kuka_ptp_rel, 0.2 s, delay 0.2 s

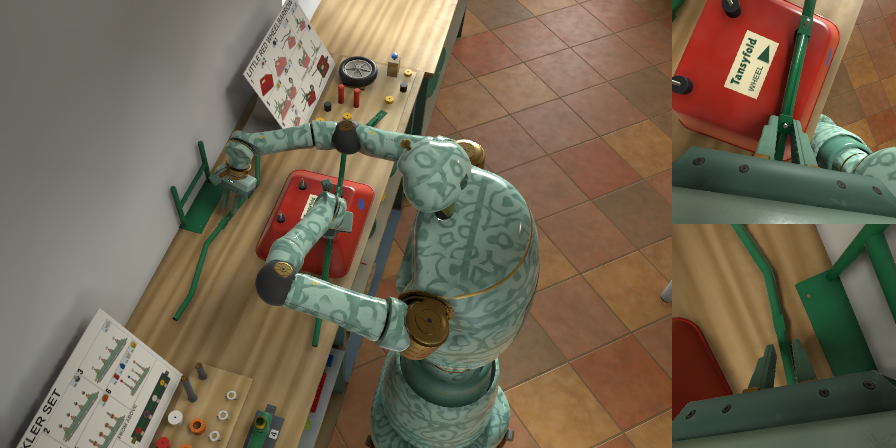R joints 96 12 -93 36 -98 79 -81, 710 -124 866, 17 31 -94, 97 -21 10, 23. L joints 119 10 -106 115 -107 58 10, 389 -91 936, 8 -40 -91, -99 -17 -2, 18. Torso joints 250. Base. Camera 69 920 2391, 17 -57 -80, -96 -30 0

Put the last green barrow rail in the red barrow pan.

R: PTP_REL {A1 0.00, A2 -0.04, A3 0.00, A4 -0.06, A5 -0.01, A6 0.01, A7 -0.01}
L: PTP_REL {A1 0.24, A2 0.09, A3 0.26, A4 0.04, A5 0.34, A6 0.21, A7 -0.21}
L: GRIP(30.5)
